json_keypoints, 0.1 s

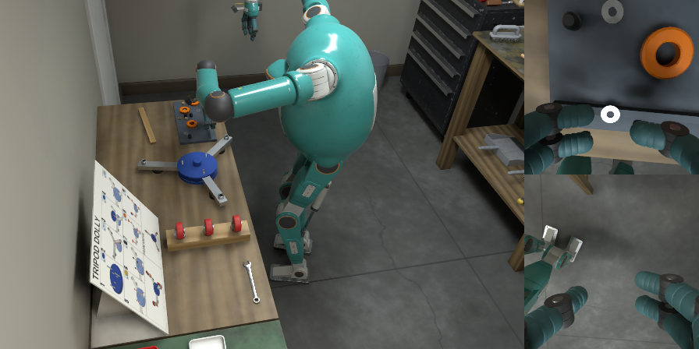R 307 -310 210, 0 0 -100, 47 -88 0, 40, tips 0 -29 145, 12 28 146, -12 28 146. L 399 136 41, -1 0 -100, 39 -92 0, 26, tips 0 22 129, 12 -21 131, -12 -21 130. Base. Camera 46 1694 1187, 6 -75 -66, -99 -13 5
{"right": {"points": [307.2, -310.6, 330.0, 293.3, -283.8, 210.1, 321.3, -336.4, 209.9], "thumb": [0.0, -29.0, 145.3], "index": [11.5, 27.7, 146.5], "middle": [-11.5, 27.7, 146.3]}, "left": {"points": [400.0, 135.9, 161.0, 408.1, 114.8, 40.9, 390.2, 157.5, 41.1], "thumb": [0.0, 22.4, 129.3], "index": [11.5, -20.8, 130.7], "middle": [-11.5, -21.2, 130.5]}, "base": [0.0, 0.0, 0.000]}

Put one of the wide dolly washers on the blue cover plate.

{"right": {"points": [307.2, -310.5, 330.0, 293.3, -283.9, 210.1, 321.2, -336.3, 209.9], "thumb": [0.0, -29.1, 145.2], "index": [11.5, 27.5, 146.4], "middle": [-11.5, 28.3, 146.3]}, "left": {"points": [398.6, 136.3, 156.0, 406.8, 115.1, 35.9, 388.8, 157.9, 36.1], "thumb": [0.0, 22.4, 130.0], "index": [11.5, -21.0, 130.6], "middle": [-11.5, -21.3, 130.4]}}
